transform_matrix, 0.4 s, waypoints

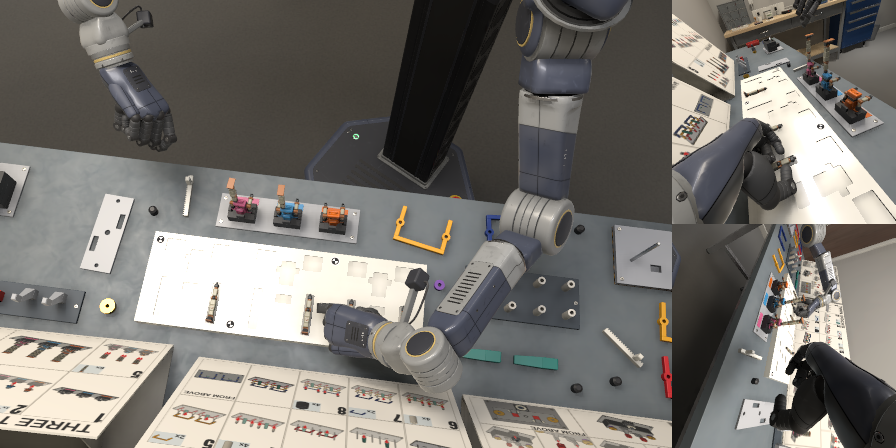R 506 -256 117, 58 9 -81, -11 99 2, 19, tips 16 23 107, 17 71 108, 6 44 74, -10 40 66, -21 39 60. L 501 180 20, -34 -19 -92, -49 87 0, 7, tips 18 -31 106, 18 -63 107, 6 -43 74, -10 -40 66, -21 -39 60. Base. Camera 705 274 1006, -30 -19 -93, -60 80 2
right matrix: -0.809 -0.114 0.576 0.506 -0.079 0.993 0.087 -0.256 -0.582 0.025 -0.813 0.117; gripper: 0.019; thumb: 0.016 0.023 0.107; index: 0.017 0.071 0.108; middle: 0.006 0.044 0.074; ring: -0.010 0.040 0.066; little: -0.021 0.039 0.060
left matrix: -0.802 -0.488 -0.343 0.501 -0.450 0.873 -0.189 0.180 0.392 0.003 -0.920 0.020; gripper: 0.007; thumb: 0.018 -0.031 0.106; index: 0.018 -0.063 0.107; middle: 0.006 -0.043 0.074; ring: -0.010 -0.040 0.066; little: -0.021 -0.039 0.060
base: 0.000 0.000 0.000

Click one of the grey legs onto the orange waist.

right thumb: 0.016 0.024 0.107; middle: 0.006 0.044 0.073; ring: -0.010 0.041 0.065
left matrix: -0.803 -0.489 -0.342 0.501 -0.451 0.872 -0.189 0.181 0.391 0.003 -0.921 0.019; gripper: 0.004; thumb: 0.018 -0.035 0.106; index: 0.018 -0.059 0.107; little: -0.021 -0.040 0.060
